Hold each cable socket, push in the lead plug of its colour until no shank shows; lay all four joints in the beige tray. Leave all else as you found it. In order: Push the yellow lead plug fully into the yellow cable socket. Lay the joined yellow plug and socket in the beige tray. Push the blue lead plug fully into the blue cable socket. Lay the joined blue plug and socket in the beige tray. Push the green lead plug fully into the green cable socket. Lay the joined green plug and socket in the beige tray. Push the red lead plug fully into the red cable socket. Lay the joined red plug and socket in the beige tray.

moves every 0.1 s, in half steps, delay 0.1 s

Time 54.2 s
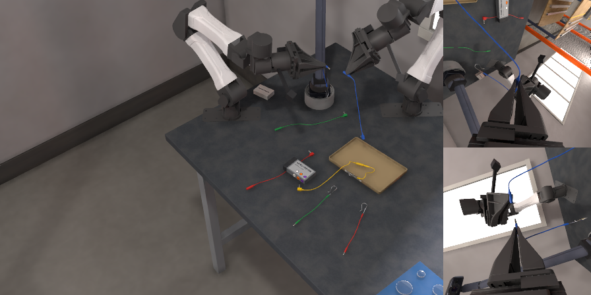C545 R552761600597501524500600496003 L563765588412548496458420458006

hold
R506468500 L493498491497494503500
hold
hold
hold
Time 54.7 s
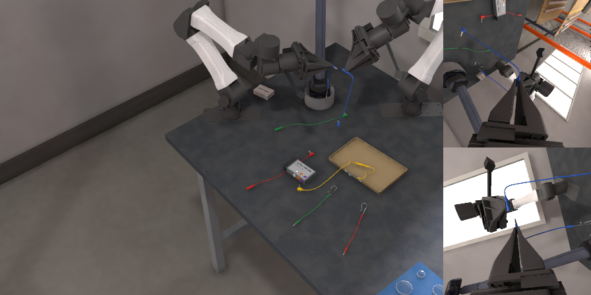C545 R555762601596501526500600496003 L562765589412547495458418460006

hold
hold
hold
hold
hold
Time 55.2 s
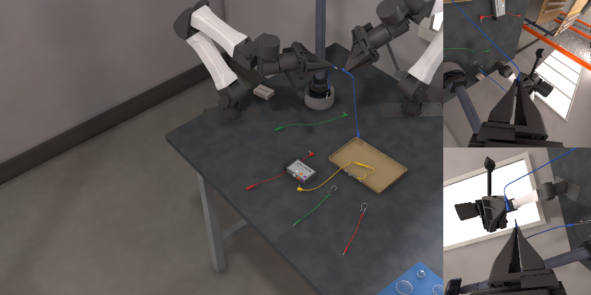C545 R555762601597501526500600496003 L562764589412547494459418460006

hold
hold
hold
hold
hold
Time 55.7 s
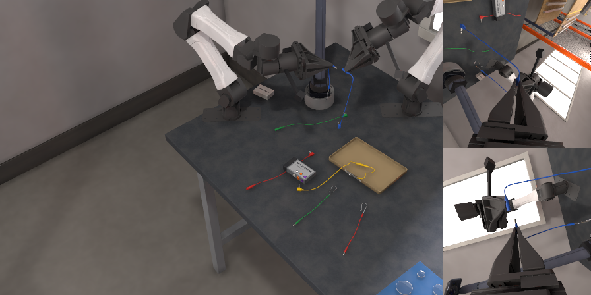C545 R555762601597501526500600496003 L562764589412547494459418460006

hold
hold
hold
hold
hold
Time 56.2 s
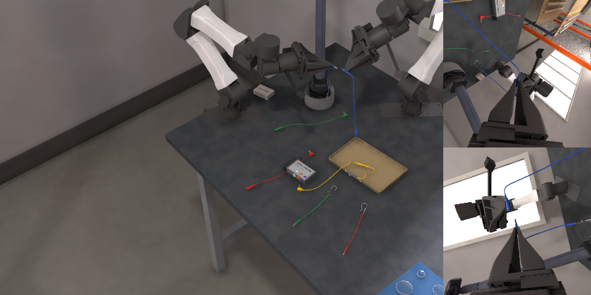C545 R555761601597501526500600496003 L562764589412547494459418460006

hold
hold
hold
hold
hold
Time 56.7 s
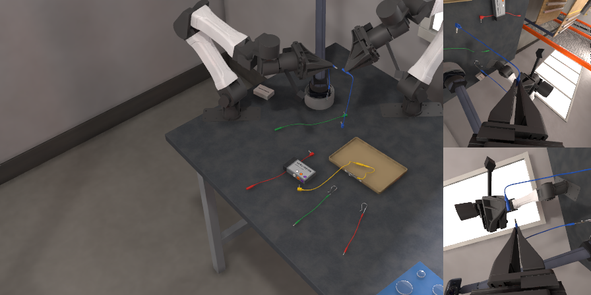C545 R555761601597501526500600496003 L562764589412547494459418460006

hold
hold
hold
hold
hold
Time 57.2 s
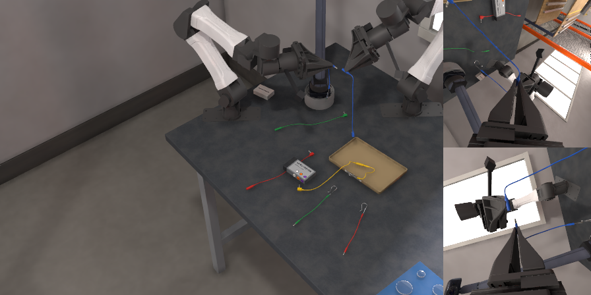C545 R555761601597501526500600496003 L562764589412547494459418460006

hold
hold
hold
hold
hold
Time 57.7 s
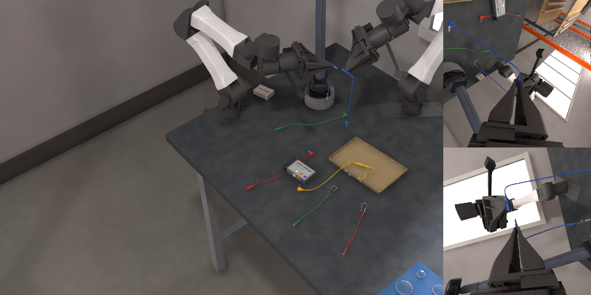C545 R555761601597501526500600496003 L562764589412547494459418460006

hold
hold
hold
hold
hold
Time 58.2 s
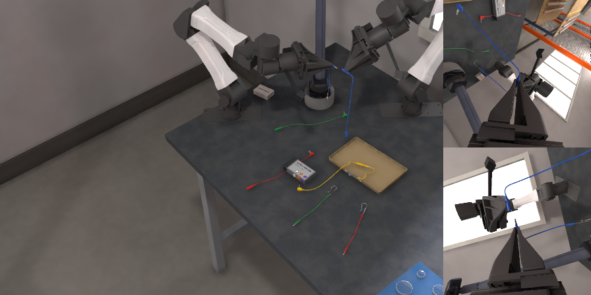C545 R555761601597501526500600496003 L562765589412547494459418460006

hold
hold
hold
hold
hold
